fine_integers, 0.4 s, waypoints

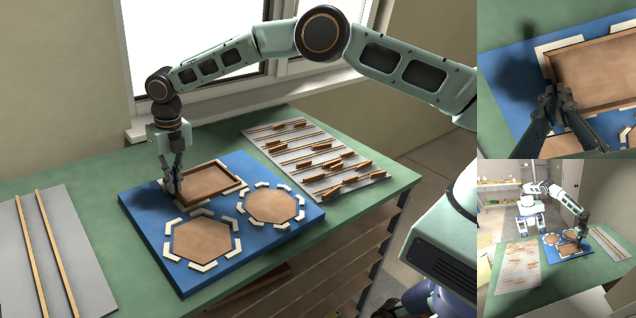R 632 288 62, 0 -1 -100, -9 -100 1, 5. Base. Camera -1 645 620, 61 -57 -55, -66 -75 4
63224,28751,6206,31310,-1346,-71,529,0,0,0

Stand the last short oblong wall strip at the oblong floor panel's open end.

63320,28908,5704,31313,-1354,-54,0,-1,14,0
